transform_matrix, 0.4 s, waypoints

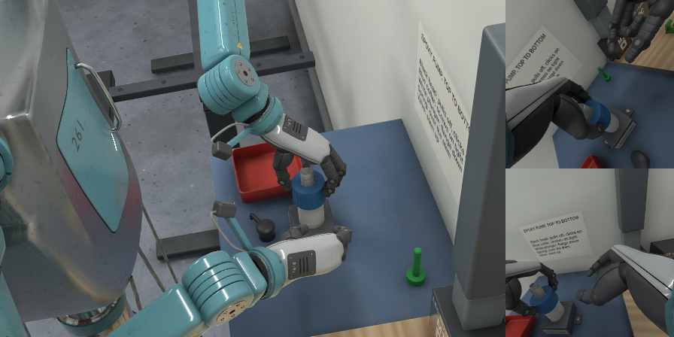R 408 -108 172, 22 79 -57, 97 -26 0, 20, tips 15 22 125, 16 71 125, 6 44 74. L 409 15 132, -1 0 -100, -96 29 0, 45, tips 14 -16 124, 21 -76 125, 4 -77 125. Camera 337 -719 955, -1 70 -72, 98 -12 -13
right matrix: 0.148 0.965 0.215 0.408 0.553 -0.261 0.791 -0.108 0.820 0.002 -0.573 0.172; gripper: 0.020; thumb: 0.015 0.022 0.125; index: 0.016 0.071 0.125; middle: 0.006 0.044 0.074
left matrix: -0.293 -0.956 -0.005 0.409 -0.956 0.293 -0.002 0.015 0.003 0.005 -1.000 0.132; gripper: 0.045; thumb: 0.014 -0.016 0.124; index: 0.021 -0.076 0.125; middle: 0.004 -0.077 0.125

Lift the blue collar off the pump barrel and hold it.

right matrix: 0.148 0.965 0.216 0.408 0.552 -0.262 0.791 -0.108 0.820 0.002 -0.572 0.172; thumb: 0.015 0.021 0.124; index: 0.015 0.071 0.125; middle: 0.006 0.044 0.075
left matrix: 0.549 -0.836 0.002 0.412 -0.836 -0.549 -0.006 0.015 0.006 0.002 -1.000 0.135; gripper: 0.030; thumb: 0.017 -0.038 0.120; index: 0.020 -0.062 0.122; middle: 0.005 -0.070 0.124
